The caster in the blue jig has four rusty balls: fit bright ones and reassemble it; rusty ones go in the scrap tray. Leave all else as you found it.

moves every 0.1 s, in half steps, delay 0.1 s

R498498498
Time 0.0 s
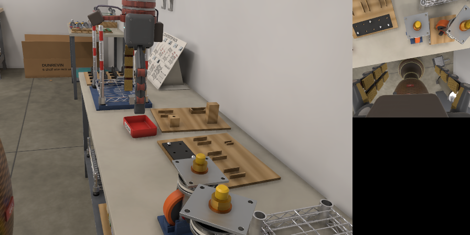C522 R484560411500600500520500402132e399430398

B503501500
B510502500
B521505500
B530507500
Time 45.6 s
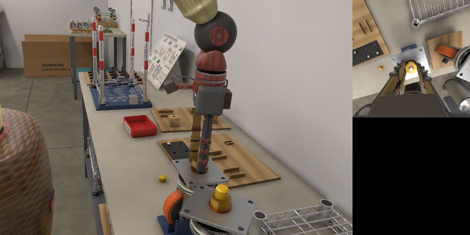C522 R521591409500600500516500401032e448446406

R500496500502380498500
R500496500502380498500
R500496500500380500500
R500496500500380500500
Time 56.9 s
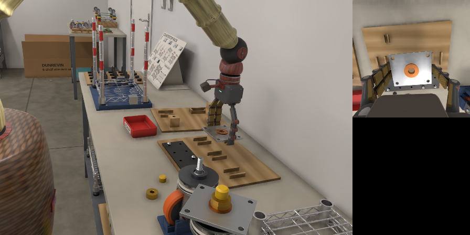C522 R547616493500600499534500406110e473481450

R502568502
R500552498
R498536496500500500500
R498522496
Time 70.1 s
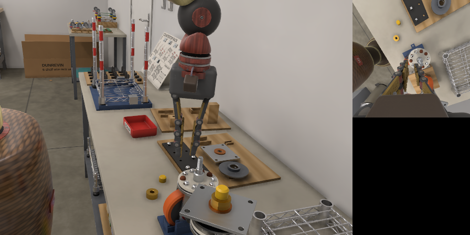C522 R512585410500600500600500495017e438441406

R496562498
R498556498
R498542498
R498528500
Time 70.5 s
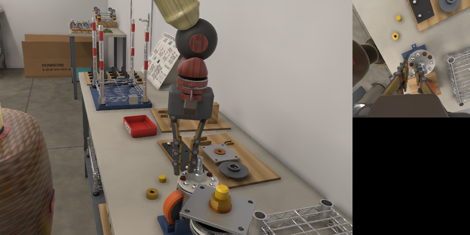C522 R512597410500600500600500499017e446446406

R498522500
R498514500
R498512498
hold
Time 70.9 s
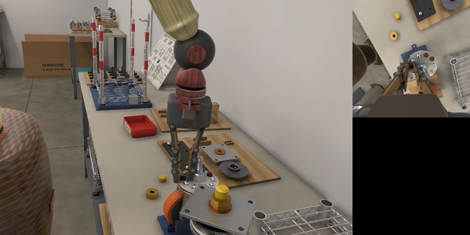C522 R512601410501600500600499498017e448448406

hold
R498506498
R496500498
R494498498
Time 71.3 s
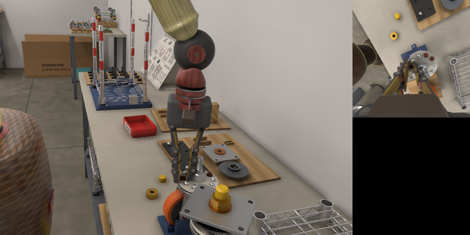C522 R512601410501600500600499498017e448448406

hold
R492504498
R494510498
R494512498
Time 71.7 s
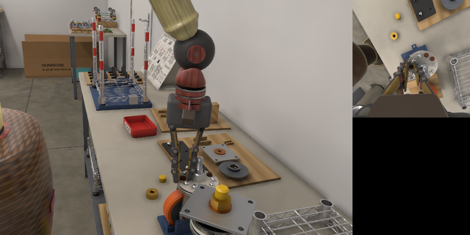C522 R512600410501600500600499498017e447448406

hold
hold
R494506498
R494500496
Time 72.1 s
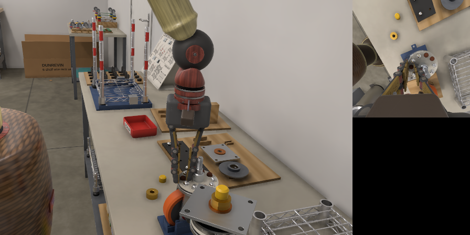C522 R512601410501600500600499498017e448448406

R492498496
hold
R492504496
R494510496
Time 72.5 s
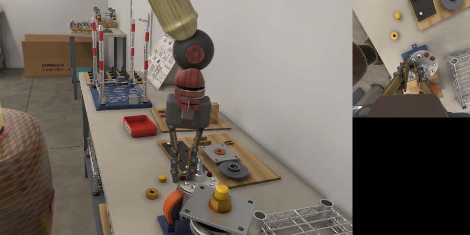C522 R511600410501600500600499499017e447448406

R494512496
hold
hold
R492506496
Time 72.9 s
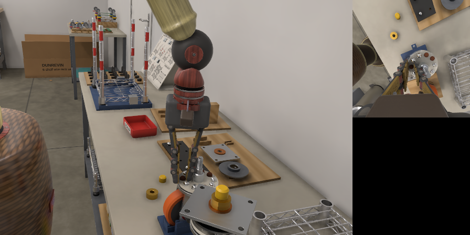C522 R511601409502600500600498499017e447448406

R492500496
hold
R492500496
R492506496
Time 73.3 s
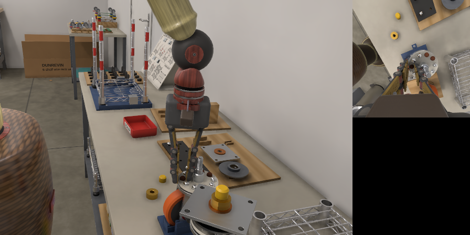C522 R511600409501600500600499499017e447448406

R494510498
R494512498
hold
hold
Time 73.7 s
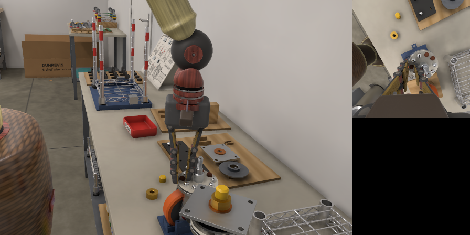C522 R511601409501600500600499499017e447448406

R492506498
R492500498
R492498498
hold
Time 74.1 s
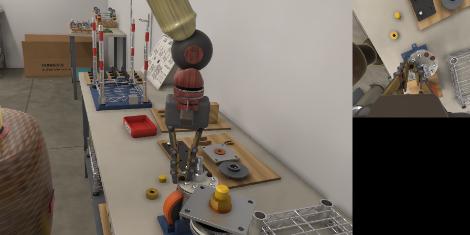C522 R511600409501600500600499499017e447448406

R494506498
R494510498
R494512498
hold
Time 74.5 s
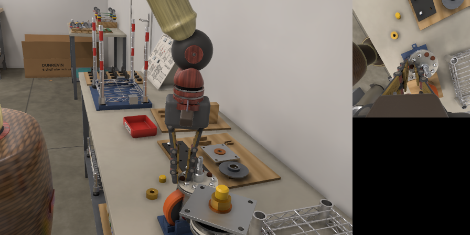C522 R511601409501600500600499499017e447448406

hold
R494506498
R496502496
hold
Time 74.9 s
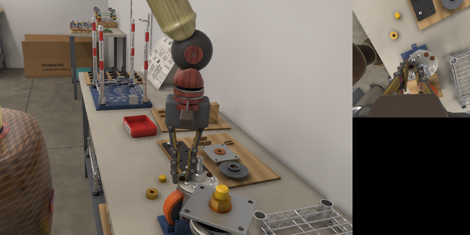C522 R511601409501600500600499499017e447448406

hold
hold
R496502496500500502492
hold
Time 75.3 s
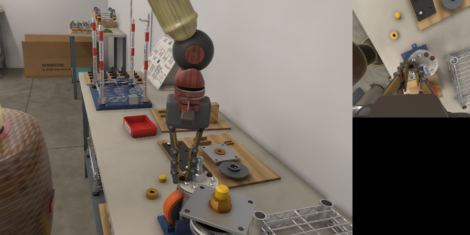C522 R511601409501600500600499499017e447448406

hold
hold
hold
hold
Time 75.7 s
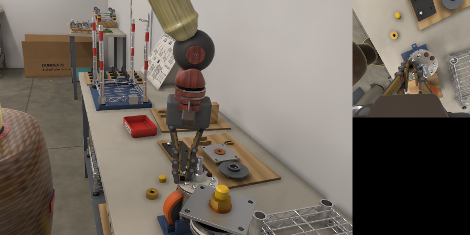C522 R512601409500600500600500499013e447448406

hold
hold
R496490498
R496476498
R496452498
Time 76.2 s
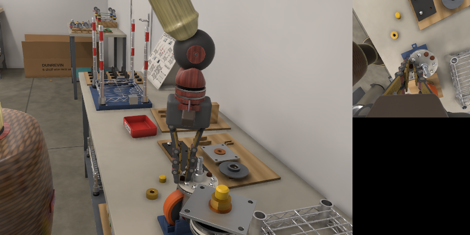C522 R511600409500600500600500499012e447448406

R498434500
R500418500
R498414504
R495424520
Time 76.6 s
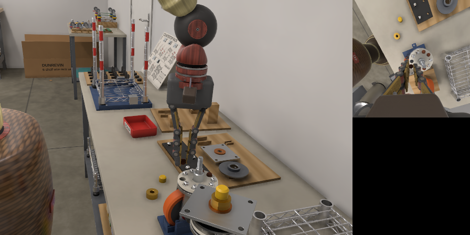C522 R511587409500600500600500499011e440442405

R487442543
R475466581
R467480612
R460492634
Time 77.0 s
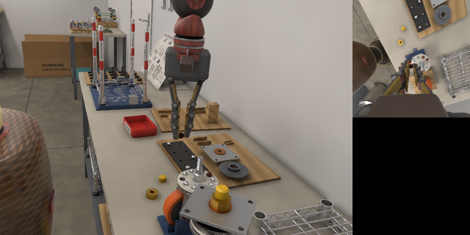C522 R509577417500600500600500498011e431437408

R461496640
R459498640
R459498638
R459498638
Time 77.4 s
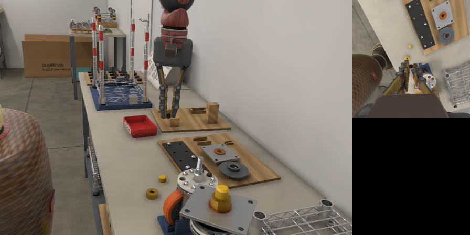C522 R500576448500600498600500498011e428437417

R459500638
R459502640
R461504640
R461508638
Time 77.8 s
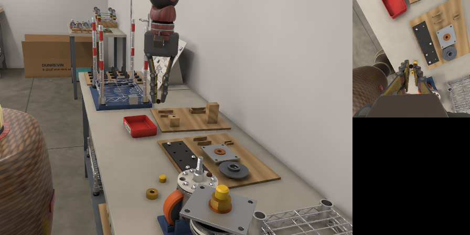C522 R492577477500600499600500498011e428439428

R461512638
R459518638
R459524636
R462534634
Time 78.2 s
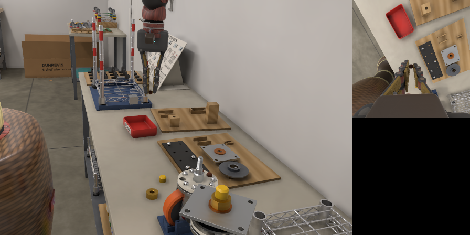C522 R485580505500600499600500498011e429444442

R464544632
R464558626
R465572618
R470590602
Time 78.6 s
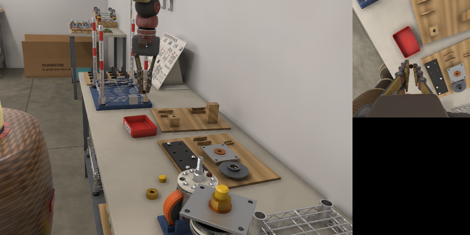C522 R477590531500600499600500499011e431454460

R475606587
R482618561
R488620537
R493606516
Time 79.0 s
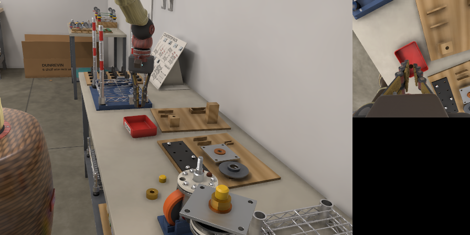C522 R473611547500600499600500499011e434470477

R496586502
R498562498
R500544496
R500524498
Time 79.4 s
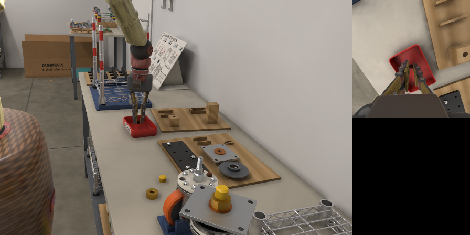C522 R472628549500600499600500499011e436482484

hold
Re509508515
hold
hold
